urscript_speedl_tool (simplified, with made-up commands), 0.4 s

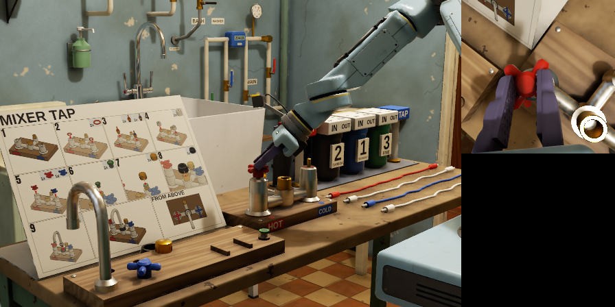R 62 286 1305, -71 71 2, 2 -1 100, 21. Base. Camera 399, 0 20 98, 100 0 0

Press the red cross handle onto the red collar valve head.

speedl(in_tool([-0.009, 0.000, 0.011, -0.01, -0.01, -0.01]), a=5)
rq_move(255)
set_base([0.000, 0.000, 0.000])
